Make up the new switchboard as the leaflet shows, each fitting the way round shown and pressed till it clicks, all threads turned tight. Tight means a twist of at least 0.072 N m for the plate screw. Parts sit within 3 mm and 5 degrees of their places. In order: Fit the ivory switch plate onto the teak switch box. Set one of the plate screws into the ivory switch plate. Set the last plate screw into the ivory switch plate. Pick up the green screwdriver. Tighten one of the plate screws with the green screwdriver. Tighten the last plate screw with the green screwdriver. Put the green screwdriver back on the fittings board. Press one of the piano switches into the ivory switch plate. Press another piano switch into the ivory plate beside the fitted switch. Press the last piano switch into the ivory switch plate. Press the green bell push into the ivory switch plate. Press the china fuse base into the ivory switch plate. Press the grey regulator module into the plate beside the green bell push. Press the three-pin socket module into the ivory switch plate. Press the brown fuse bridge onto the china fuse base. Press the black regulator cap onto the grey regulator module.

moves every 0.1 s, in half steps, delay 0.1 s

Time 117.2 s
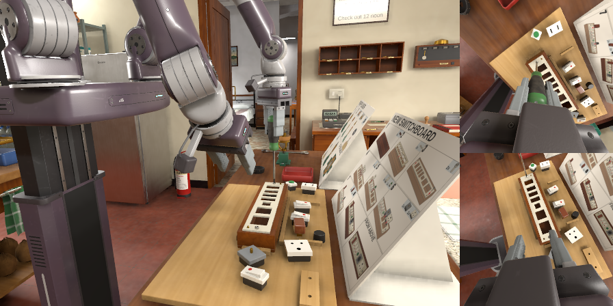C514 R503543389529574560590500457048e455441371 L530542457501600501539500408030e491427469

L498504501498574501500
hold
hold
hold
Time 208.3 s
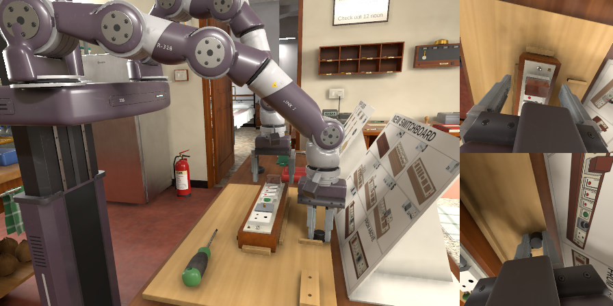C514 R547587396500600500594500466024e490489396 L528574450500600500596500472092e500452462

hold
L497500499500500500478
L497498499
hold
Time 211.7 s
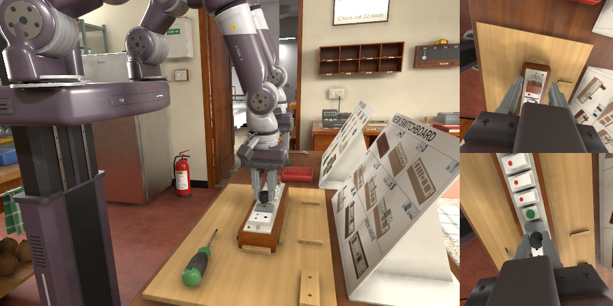C514 R518569411503599511594501465024e485450402 L531560459500600500596500472051e498441469

R497498499
hold
hold
hold
R497502499
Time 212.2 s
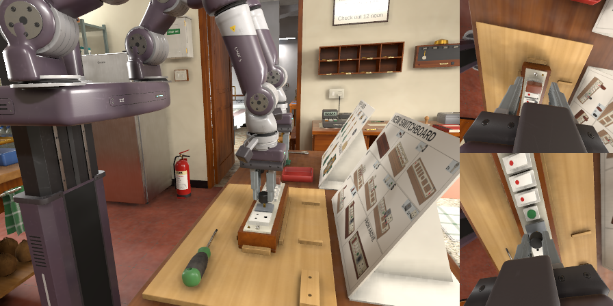C514 R518569411503599512594501465024e485450402 L531560459500600500596500472051e498441469

R498506501
R500508500
R500506500 L497498499
R498504501
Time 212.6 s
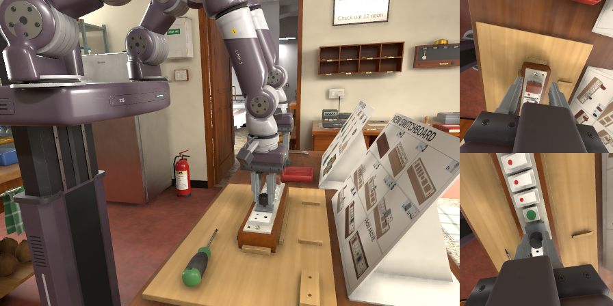C514 R518571411503599512594501465024e485452402 L531560459500600500596500472051e498441469

R498502504
R498502505497500499500
R500502504494498501500
R498502501487500505500
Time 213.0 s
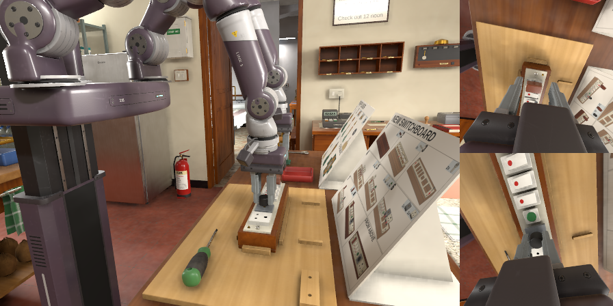C514 R518572412503600509594501466024e486453404 L531560459500600500596500472051e498441469

R498504501482500505500
R497502499486500503500
R497500499
hold
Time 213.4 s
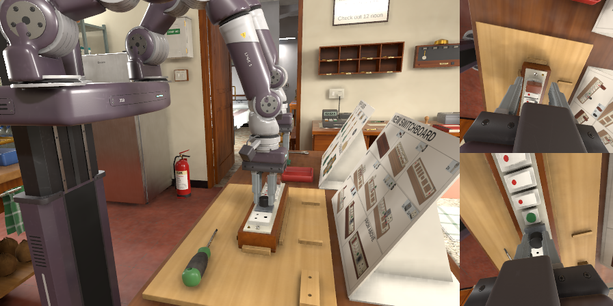C514 R518572412500600500594500465024e486454407 L531560459500600500596500472051e498441469

hold
hold
hold
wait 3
R497508499
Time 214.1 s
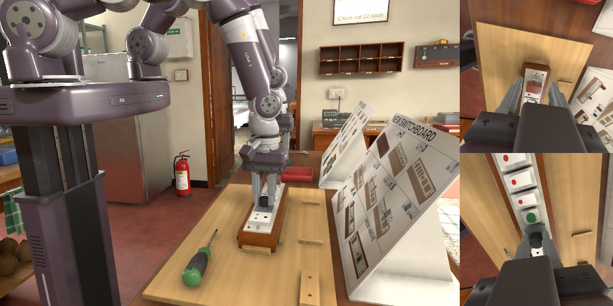C514 R518572412500600500594500466024e486454407 L531560459500600500596500472051e498441469

R497518499
R497518499
R496518498
R496520498
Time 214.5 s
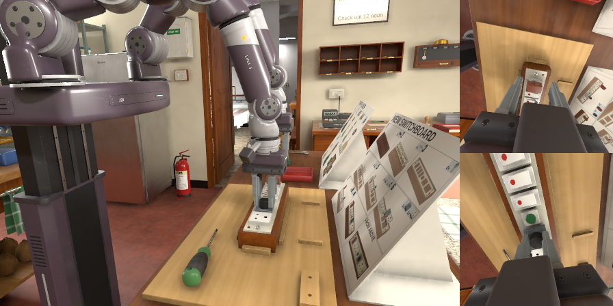C514 R518574412500600500594500466024e486455407 L530560459500600500596500472051e498441469

R496518498
R496508498
R496500498
R496498498
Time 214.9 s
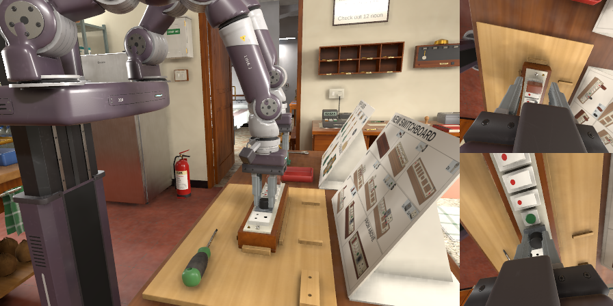C514 R518574412500600500594500466024e486455407 L531560459500600500596500472051e498441469

hold
hold
hold
R496508498
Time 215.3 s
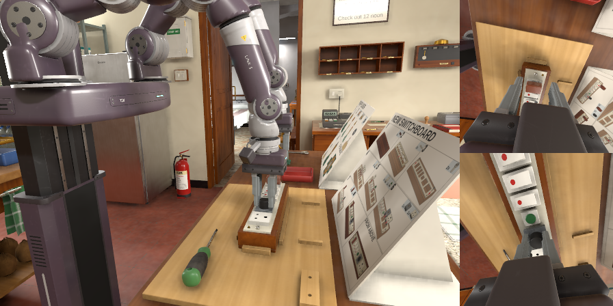C514 R518574412500600500594500466024e486455407 L531560459500600500596500472051e498441469

R496516498
R496522498
R496528498
hold
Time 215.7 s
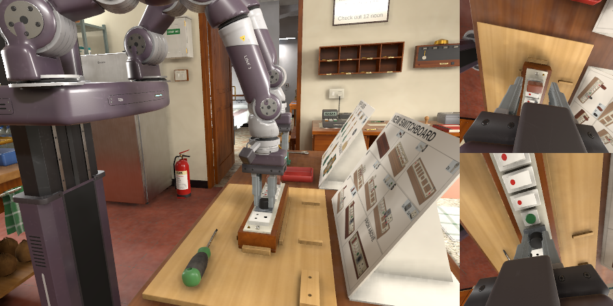C514 R518574412500600500594500465024e487456407 L530560459500600500596500472051e498441469

R496526498
R496516498
R496506498
R496502498
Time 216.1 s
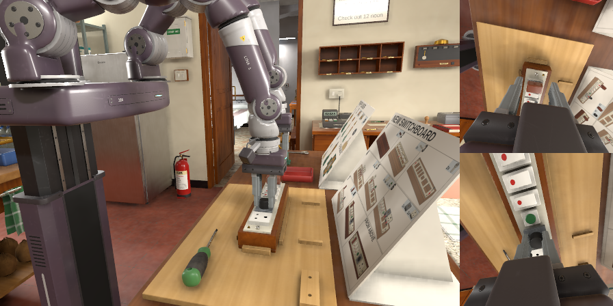C514 R518574412500600500594500465024e486455407 L531560459500600500596500472051e498441469

hold
hold
R496502498500500500513
hold
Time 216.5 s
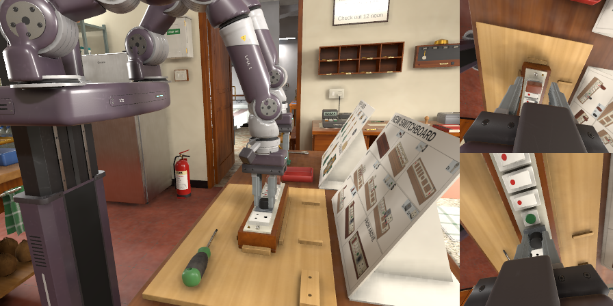C514 R518574412500600500594500465024e486455407 L531560459500600500596500472051e498441469

R497502499
hold
R498494501
R497478499
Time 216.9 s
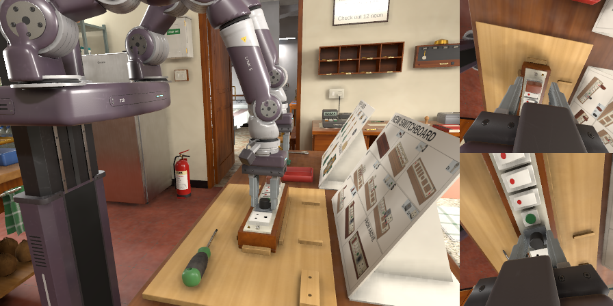C514 R518574412500600500594500465037e486455407 L531560459500600500596500472051e498441469

R497460499
R497440499
R500426500
R497422499
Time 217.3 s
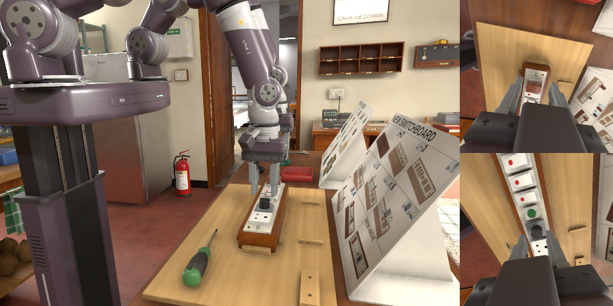C514 R518562412500600500594500465037e483445407 L531560459500600500596500472051e498441469

R497424499
R499440498
R499460498
R497480499
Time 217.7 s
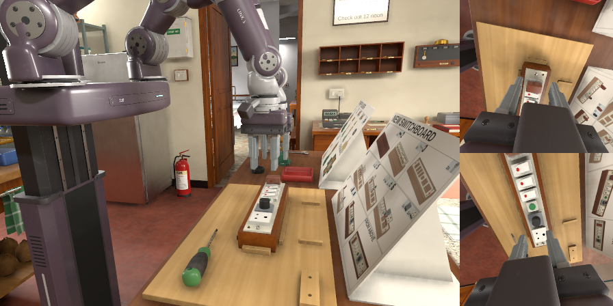C514 R518549412500600500594500466037e479435406 L531560459500600500596500472051e498441469

R498492501
hold
hold
hold
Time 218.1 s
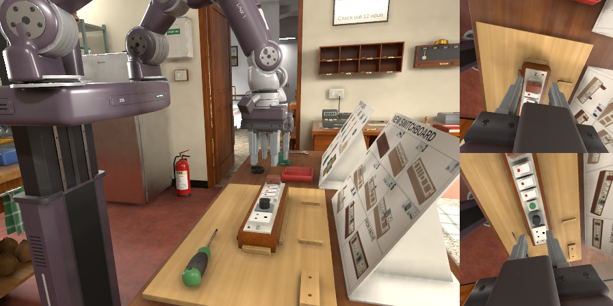C514 R518548412500600500594500466037e478434406 L531560459500600500596500472051e498441469

hold
hold
hold
hold
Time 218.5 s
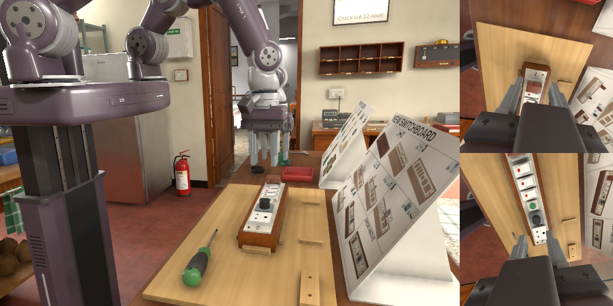C514 R518548412500600500594500466037e478434406 L531560459500600500596500472051e498441469

hold
hold
hold
hold
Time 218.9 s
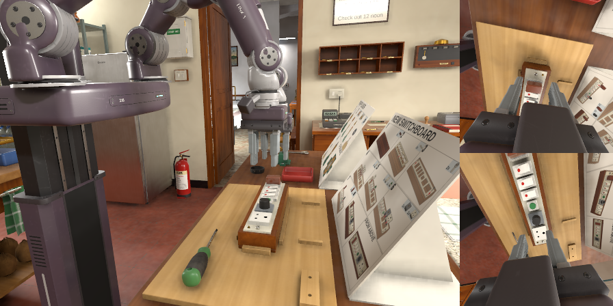C514 R518548412500600500594500465037e478434406 L531560459500600500596500472051e498441469

done
